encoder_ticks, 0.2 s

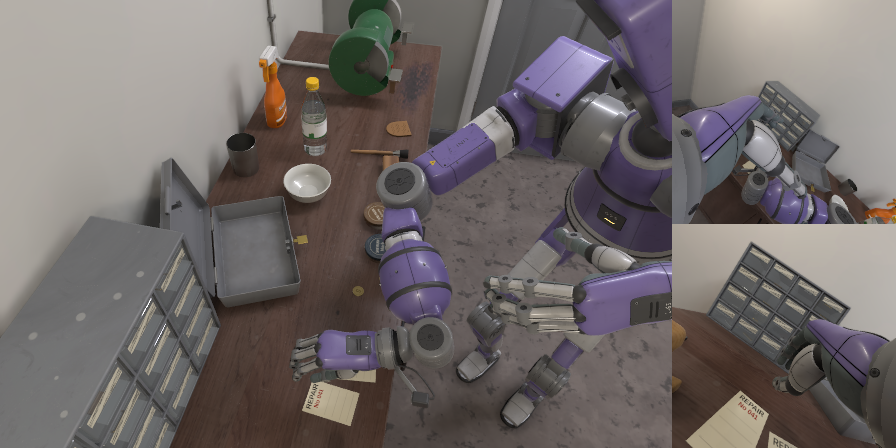R joints 98 20 -85 80 -5 -97 100, 688 -150 73, 49 -38 -79, 61 -50 62, 21, tips 15 29 124, 21 65 126, 4 64 125, -12 65 122. L joints 99 31 -19 117 -105 84 -92, 490 29 430, -4 -90 -44, -100 4 2, 96, tips 15 12 123, 21 -106 124, 4 -106 125, -13 -107 122. Torso joints 364. Camera 850 128 858, -40 -50 -77, -78 63 0
3161,2271,1077,2957,1990,940,3186,21,15,29,124,21,65,126,4,64,125,-12,65,122,3178,2401,1829,3381,854,3007,997,96,15,12,123,21,-106,124,4,-106,125,-13,-107,122,364

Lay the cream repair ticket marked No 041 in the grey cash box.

3156,2264,1060,2946,1972,943,3193,21,15,29,124,21,64,125,4,64,125,-12,66,122,3178,2401,1829,3382,854,3006,997,96,15,12,123,21,-106,124,4,-106,125,-13,-107,122,364
